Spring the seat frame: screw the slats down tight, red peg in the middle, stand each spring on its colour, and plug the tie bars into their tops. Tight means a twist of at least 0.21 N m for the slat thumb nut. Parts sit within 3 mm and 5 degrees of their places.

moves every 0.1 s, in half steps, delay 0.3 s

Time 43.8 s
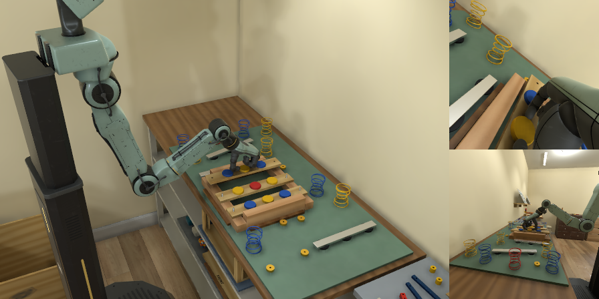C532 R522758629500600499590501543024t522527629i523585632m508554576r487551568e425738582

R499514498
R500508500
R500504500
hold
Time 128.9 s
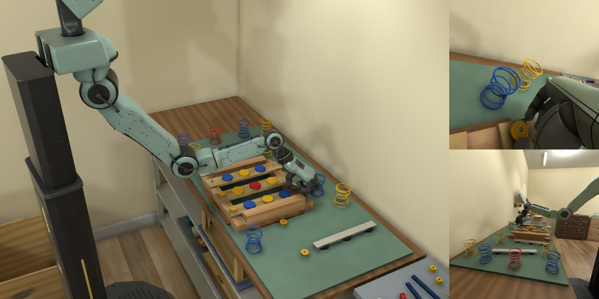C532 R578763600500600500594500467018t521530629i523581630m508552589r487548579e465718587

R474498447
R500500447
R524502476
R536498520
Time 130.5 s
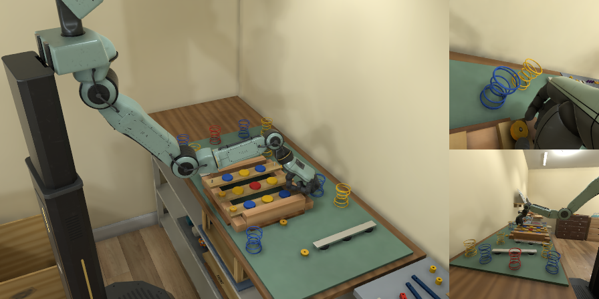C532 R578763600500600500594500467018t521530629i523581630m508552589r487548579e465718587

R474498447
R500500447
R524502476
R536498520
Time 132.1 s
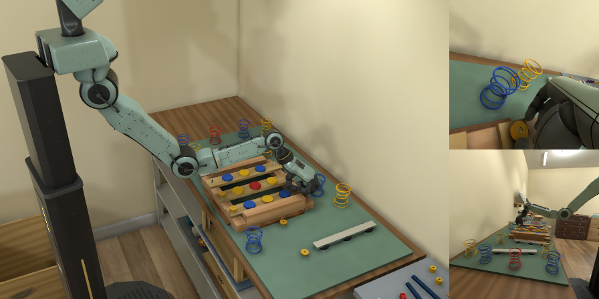C532 R578763600500600500594500467018t521529630i523581630m508552589r487548579e465718587

R474498447
R500502447
R524502476
R536498520
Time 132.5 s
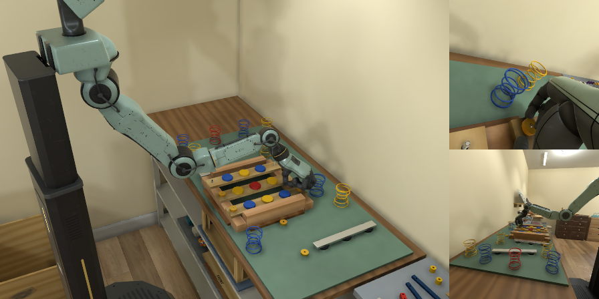C532 R573763598501600500594499467018t522531629i523585631m508552589r487548579e460722585

R526502553
R499500551
R475500527
R464502480
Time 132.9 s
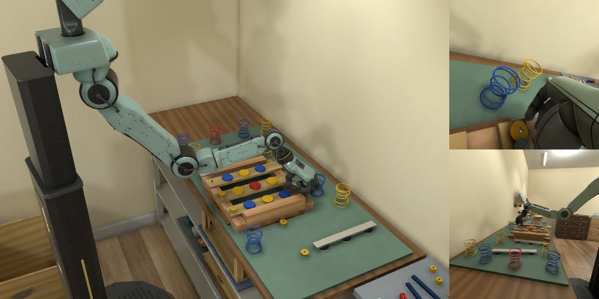C532 R578763600500600500594500467018t520529629i523581630m508552589r487548579e465718587

R474498447
R499500440
R520502464
R533498517
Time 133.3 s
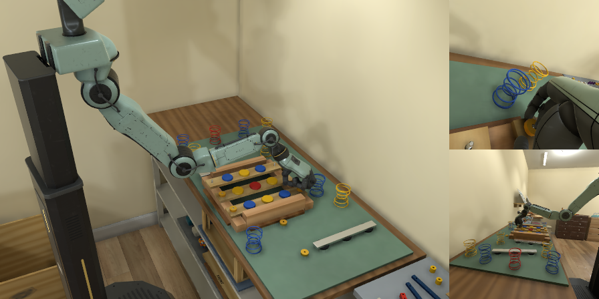C532 R573763600501600500595499468019t523531629i523586632m508552589r487548579e460722586

R527502555
R499500554
R476498531t505502499
R464502480
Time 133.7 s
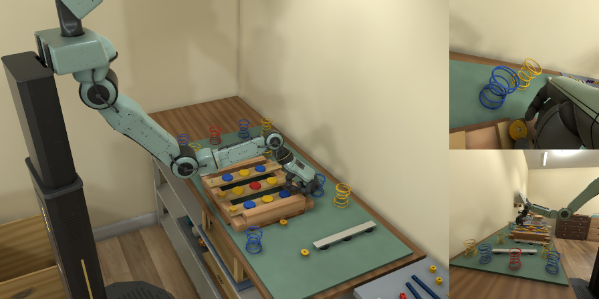C532 R577764599500600500594500467018t518529629i523581630m508552589r487548579e465718586

R471498446
R480502452
R486502478i500494498
hold
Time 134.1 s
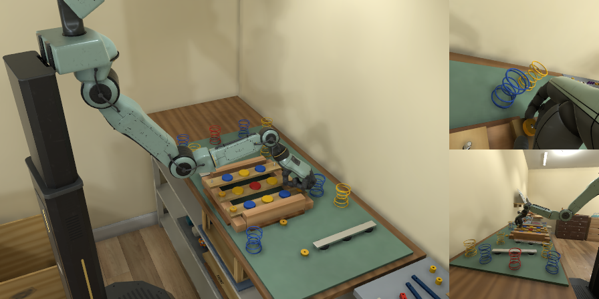C532 R573763599501600500594499467019t523531628i523586632m508552589r487548579e460722585

Ri500499500
Ri500501500
hold
R511500507500494500500
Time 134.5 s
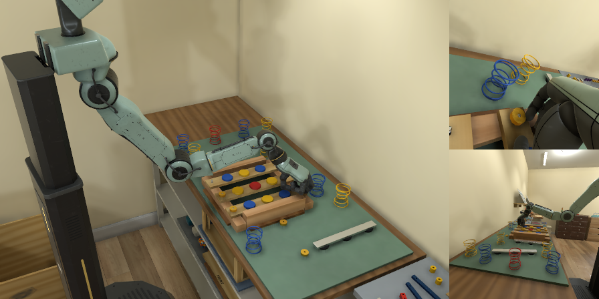C532 R571763596500600500594500467016t523531628i523581630m508552589r487548579e458723584

R526500520500482500500
R528498524500474500500
R515498513500472500500i500499500
R504500502500470500500
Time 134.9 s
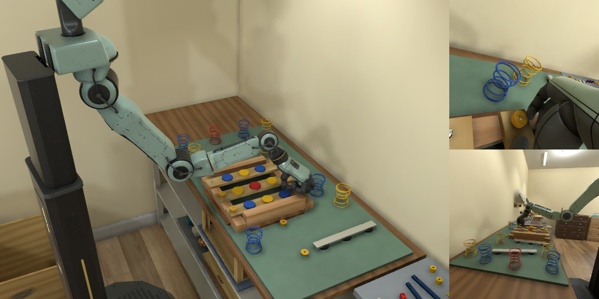C532 R574763598500600500596500472017t523531628i523583630m508552589r487548579e461721584

R499498498500470500500
R499498498502478499500
hold
R500502500500498500500
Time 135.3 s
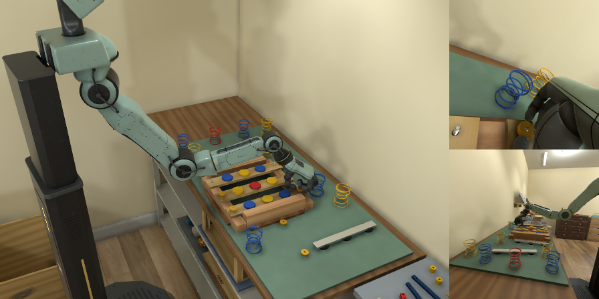C532 R576763599500600499600500495016t523531628i523582630m508552589r487548579e462721582

hold
hold
Rt499503500i500497500
Rt500505500i501495500
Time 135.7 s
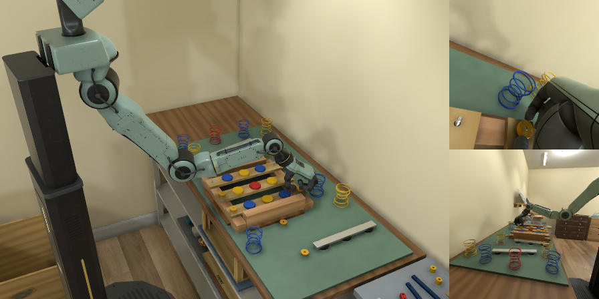C532 R576763599500600500600500499016t523531628i523582630m508552589r487548579e462721582

R498500501
Rt500501500i501495500
Rt500500499i500497499
Rt501507497i501491496m500500497r500501497
Rt502514494i503486493m500499496r500500496
Rt502515494i503485492
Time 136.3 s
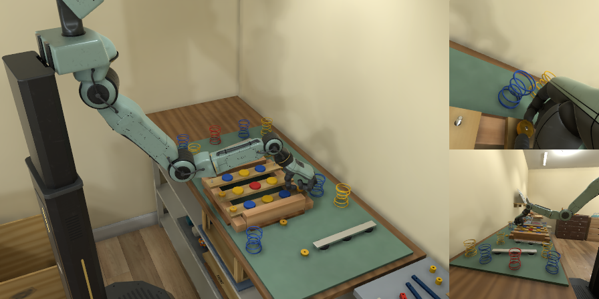C532 R576763599500600500600500499011t522534629i524577631m508552589r487548579e462721582

Rt502516494i503483492m500500496r500500497
Rm500500496r500500497
R498500501500508500500i503482491m500500496r500500497
R498500501500524500500m500500496r500501497
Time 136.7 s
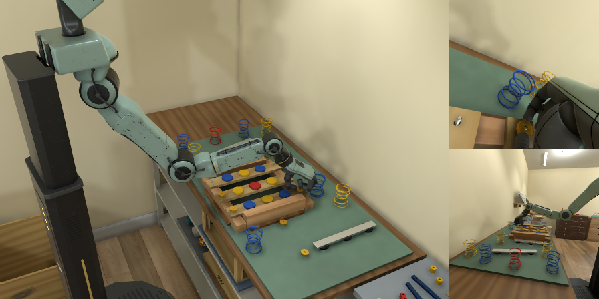C532 R576763599500600500600500499009t523536628i524577630m508551585r487548575e462721582

R498500501500534500500m500500496r500501497
R499500498500538500500
R499500498500540500500m500501497r500501497
R499500498500540500500
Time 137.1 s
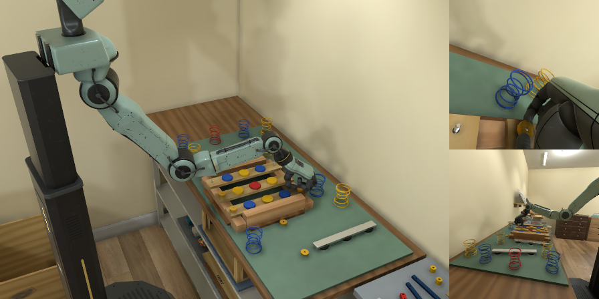C532 R576763600500600500599500484009t520536628i524577631m508552579r487549571e462721584

R497500500498538501500
R497500500498538501500m500502499r500502499
R497500500500538500500
R498500501500538500500t507516493i503484492
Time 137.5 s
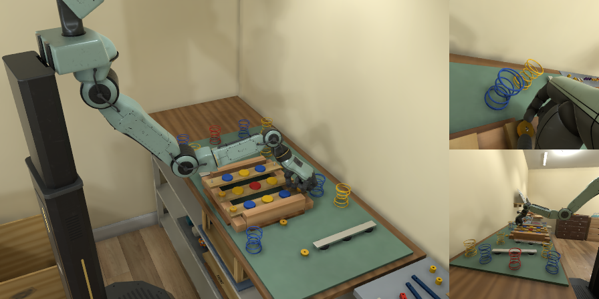C532 R576763599500600500590500457009t518536628i524576630m508553577r487550568e464718588

R498502501500538500500
R497502502500538500500
R497502502498540501500
R498502501498540501500
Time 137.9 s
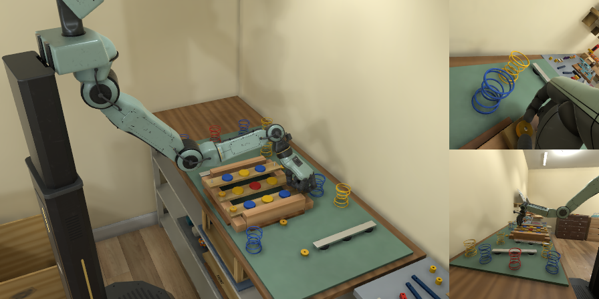C532 R576763599500600501574500433009t518537628i525576630m508554576r486552568e468714592

R498502501498538501500
R497502500500538500500
R497502500500540500500
R496502501500540503500t509516493
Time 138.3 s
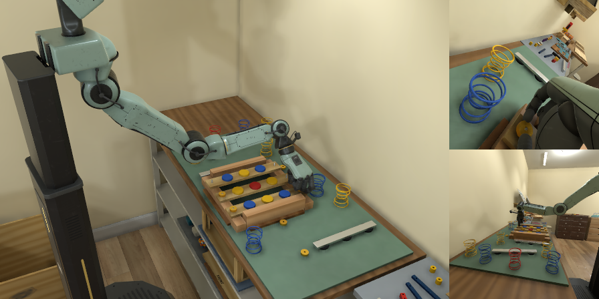C532 R576763599500600500553500415009t518537628i525576631m508554576r486552568e474707596

R496502501500532503500
hold
hold
Rt511516492
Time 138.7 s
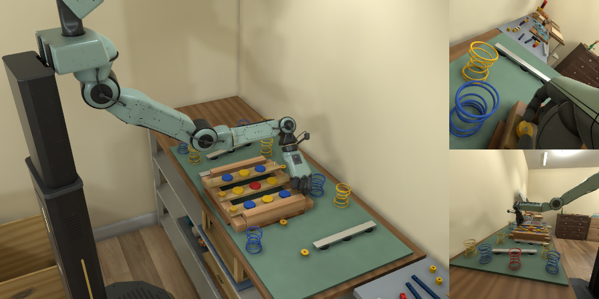C532 R576763600500600500529500404009t517537628i525576631m508554576r486552568e482696600

hold
R500498500500500500500
hold
hold
hold
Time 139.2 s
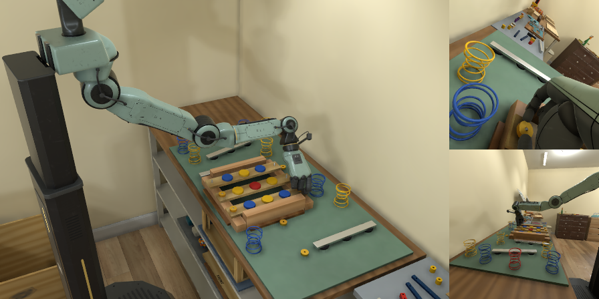C532 R576763600500600500529500404010t518536628i525576631m508554576r486552568e482696600

R497502500500504500500t507510496i501490495
R496502501500506500500t501502499i500498499
Rt500499500i500501500
hold
Rt500498500i500501500
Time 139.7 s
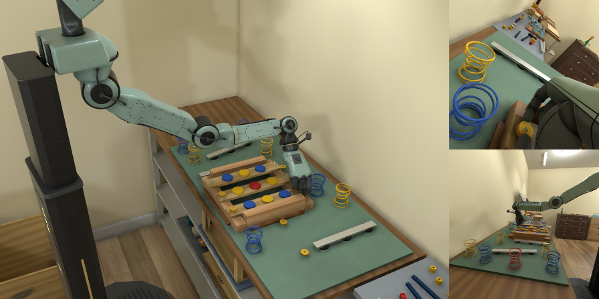C532 R576763600501600500528500404010t519536628i525576631m508554576r486552568e482696600

Rt500498500i500501500
R500502500500502500500t500495502i500504500
Rt501496500i498506499m500499505r500498505
Rt503498500i498504499m500499507r500499506
R500496500i498501500m500500507r500499506
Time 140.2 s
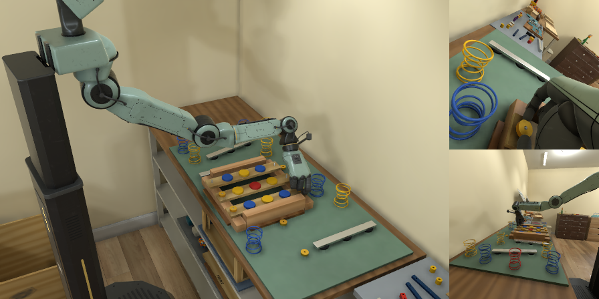C532 R575763600500600500526500404013t519534628i525578631m508554576r486552568e482695600

R500482497t502497500i499502500m500500507r500499506
R499470493t501493500i499506500m500499506r500498505
R498464474500498500500m500499505r500498504
R495464451500496500500i499503500
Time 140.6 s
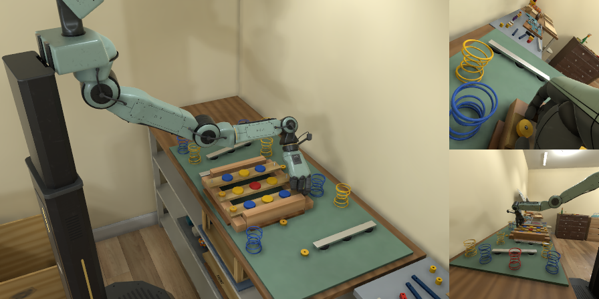C532 R575763600500600500526500403018t521531629i523583630m508554583r487551574e482696600

R494474426500496500500r500500501
R491488411501494502500r500500501
R492500402501494502500
R493504399498494501500
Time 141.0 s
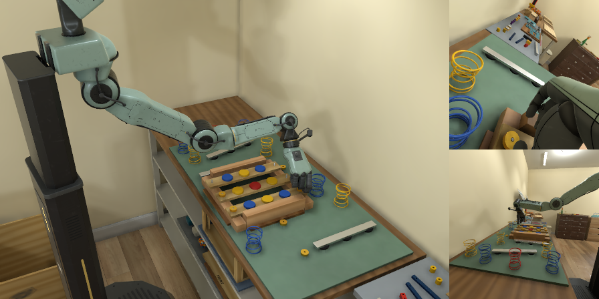C532 R575755592501600500528500404027t522524629i522588630m508553589r487548579e479702594

R491506401497494500500
R491504403499494498500
R491504403500492500500
R491506401500492500500
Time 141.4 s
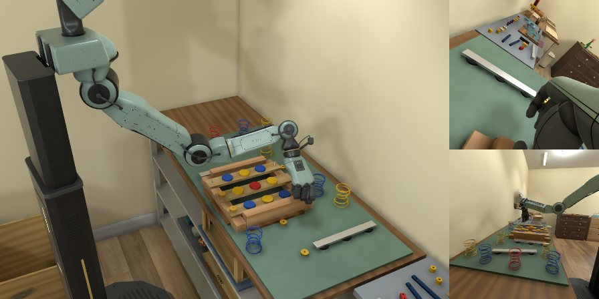C532 R573755570500600500532500405027t522524629i522588630m508553589r487548580e474710583

R493506399499494498500
R492508402500494500500
R492516405500494500500
R491526411497494500500
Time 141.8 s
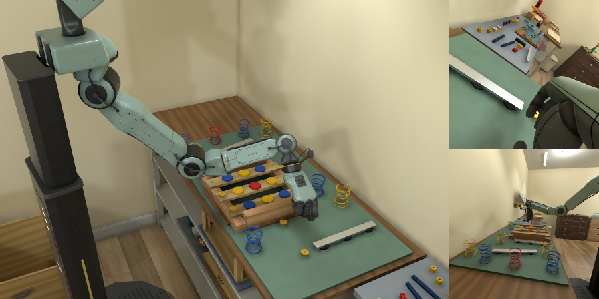C532 R571756548500600500538500407027t522524629i522588630m508553589r487548580e471714572

R493540429497496500500
R496550452
R497550477
R499538493
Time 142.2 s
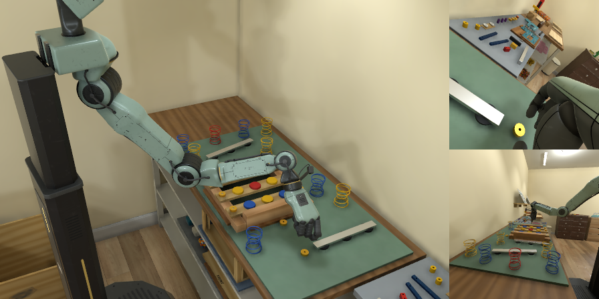C532 R569760528500600500542500409027t522524629i522588630m508553589r487548580e468716563

R500520500
hold
R498500501500498500500
hold
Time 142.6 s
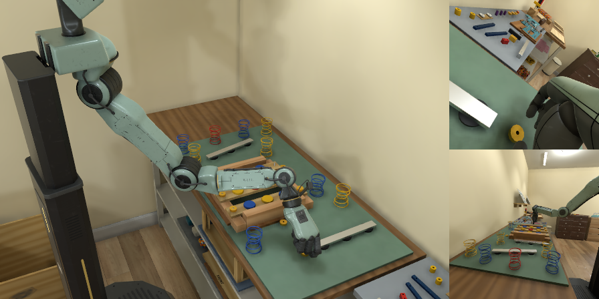C532 R569770523500600500542500409027t522524629i522588630m508553589r487548580e468716562

hold
R500514500t500502500i500498500
R500526500t500505500i500495500
R500524500
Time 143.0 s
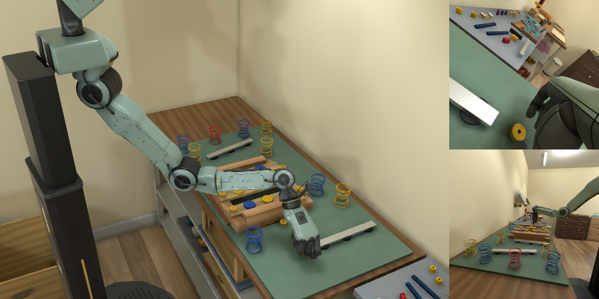C532 R569770523500600500543500410027t522524629i522588630m508553589r487548580e467717562

R500516500t500504500i500495500
Rt500503500i500495500
R498502501i500495500
Rt500502500i500495500
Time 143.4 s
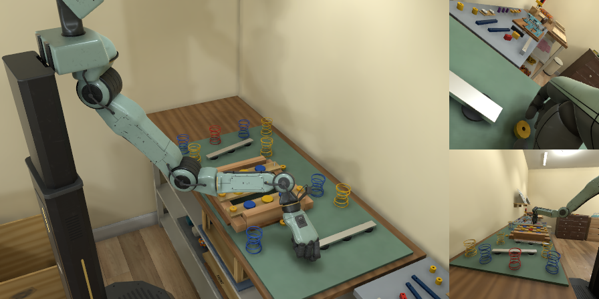C532 R569775523499600500543500410021t522528629i523584630m508553589r487548580e467717562

R500500500t500503500i500495500
Rt500503500i500495500
Rt500504500i501495500
Rt500500499i500499499
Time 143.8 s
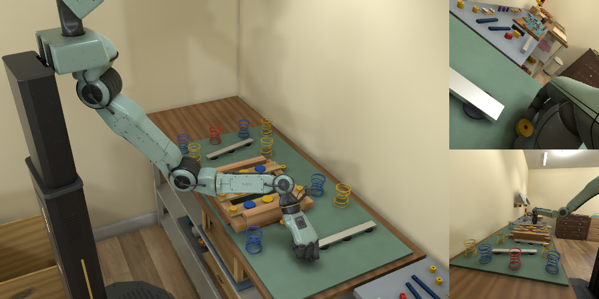C532 R569775523500600500543500410015t522531629i523578631m508553589r487548580e467717562

Rt500502499i500497498m500500499r500500498
R500498500t501504498i501495497m500500496r500500496
R500484500t501505498
R497464502t500505498i501493498m500500496r500500496
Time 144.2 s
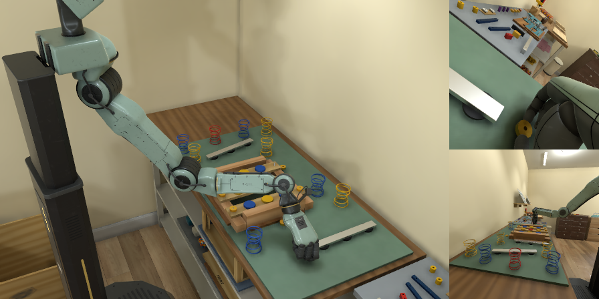C532 R569775523500600500543500410012t522533629i524575631m508553589r487548580e467717562

R492442509m500500496r500500497
R482430519500496500500m500500496r500500497
R467432539500490500500m500500496r500501497
R452442555500488500500
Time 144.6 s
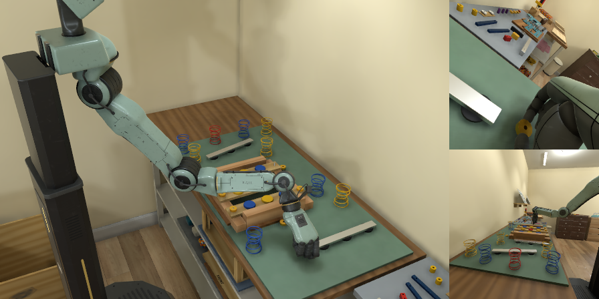C532 R569770523500600500543500410010t523535628i524575631m508553584r487548575e466717562

R440458567501486502500m500500496r500501497
R434474571501484502500
R431486574501484502500m500501497r500501497
R430492577501484502500
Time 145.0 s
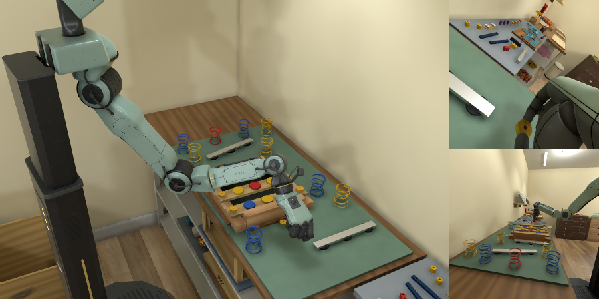C532 R560756533501600500549499413010t523535628i524575631m508553580r487549571e457724567

R432496578500482503500
R432498575500482503500r500502499
R432500575501484502500
R430500577501484502500
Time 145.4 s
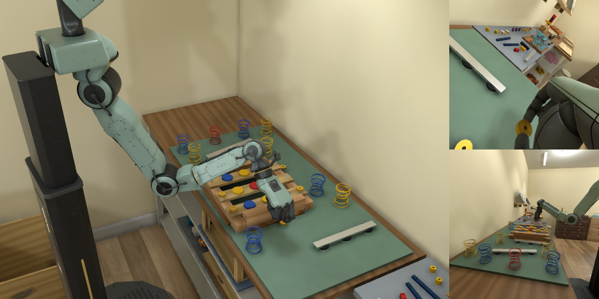C532 R545752549501600500560499420010t523535629i524575631m508554576r487550568e443732572

R430498577501482502500
R430498577502482503500
R432498578502482503500
R432498575501484502500
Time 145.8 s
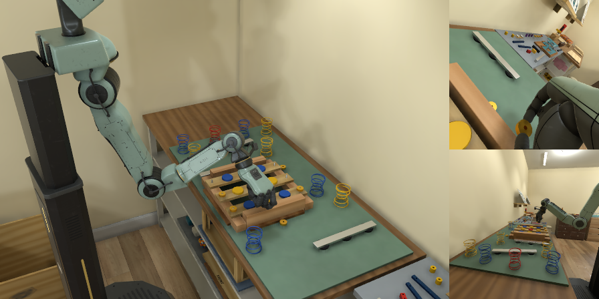C532 R530752566501600499570499428010t523535629i524575631m508554576r487552567e429737576

R432498575501484502500
R430498577501482502500
R430498577501482502500
R430498577501484502500
